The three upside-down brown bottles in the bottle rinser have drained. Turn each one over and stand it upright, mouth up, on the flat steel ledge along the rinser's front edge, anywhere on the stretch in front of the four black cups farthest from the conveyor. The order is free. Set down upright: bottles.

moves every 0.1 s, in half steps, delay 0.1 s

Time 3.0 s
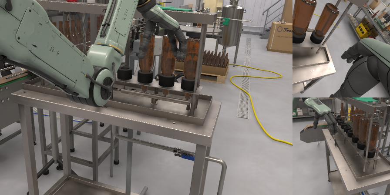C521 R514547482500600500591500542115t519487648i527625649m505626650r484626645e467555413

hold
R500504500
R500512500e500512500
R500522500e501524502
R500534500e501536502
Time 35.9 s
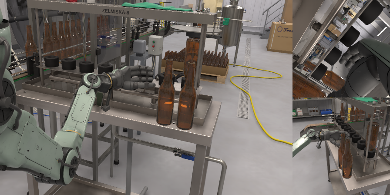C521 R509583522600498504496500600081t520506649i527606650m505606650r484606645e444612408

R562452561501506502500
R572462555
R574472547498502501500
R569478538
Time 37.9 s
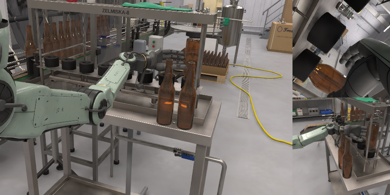C521 R543570541600500498502501600081t520506649i527606650m505606650r484606645e461577430

R533498497t500505500i500496500m501495500r500495500
R517498499r500495500
R510500500t500505500i500496500m500495500r500495500
Rt500504500i500495500m500495500r500495500
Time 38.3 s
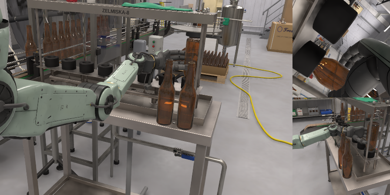C521 R550570541600500498502501600072t520510649i527602650m506601650r484602645e466573430

Rt500504500m500495500r500495500
Rt500504500i500495500m500495500r500495500
Rt500499500i500495500m500495500r500495500
Ri500495500m499500500r500495500
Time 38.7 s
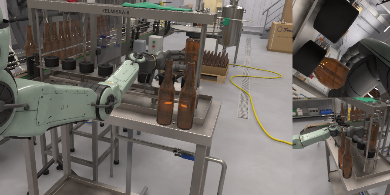C521 R551570541600500498502501600065t520513649i527597650m506597650r484596645e466573430

Rt499504500i500499500m500499500
Rt500514499i500496499m500498499
Rt500522498i500492499m500495499
R500496500t500523497i500490499m500494499r500498500
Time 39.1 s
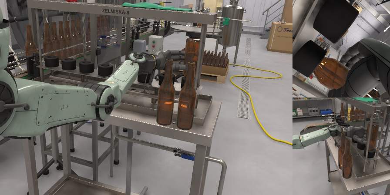C521 R550570541600500499501501600063t520514649i527595650m505595650r484593645e466573430

R500488500t500523497i500488499m500493499r500497500
R500474500
R500452500
R500434500
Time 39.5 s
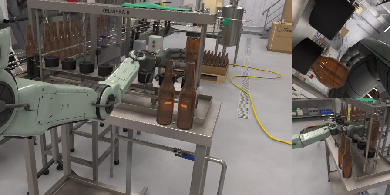C521 R551568541600500498502501600061t520515649i528595650m505595650r484594646e466573430

R499422498
R499424498
R499436498
R500452497
